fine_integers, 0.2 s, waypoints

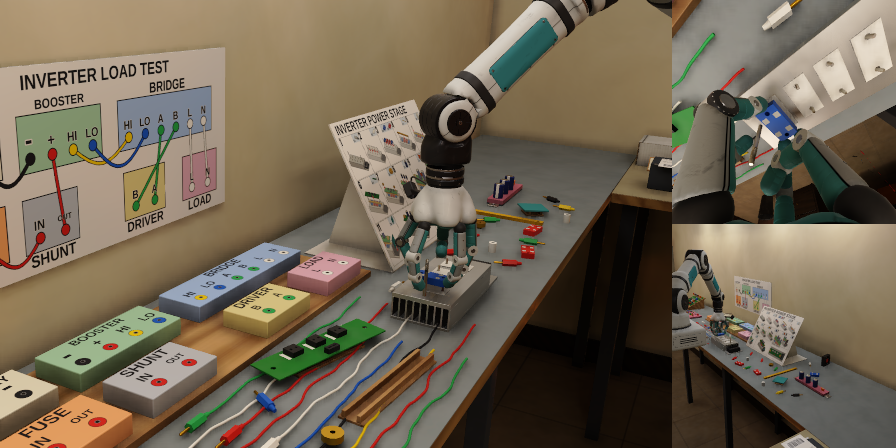R 467 487 77, -4 0 -100, -100 0 4, 42, tips 0 -44 147, -20 7 94, 12 18 149, -12 18 149, -49 -16 147. Base. Camera 99 1610 523, 43 -85 -30, -89 -46 5
46718,48690,7679,21956,-21974,-446,4217,0,-4401,14665,-1984,689,9351,1249,1779,14923,-1173,1803,14887,-4851,-1572,14687,0,0,0

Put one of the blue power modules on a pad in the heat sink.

46721,48677,7253,21959,-21984,-445,2690,0,-3658,14484,-1985,693,9330,1137,1348,14732,-1108,1384,14748,-4891,-1636,14666,1,18,0
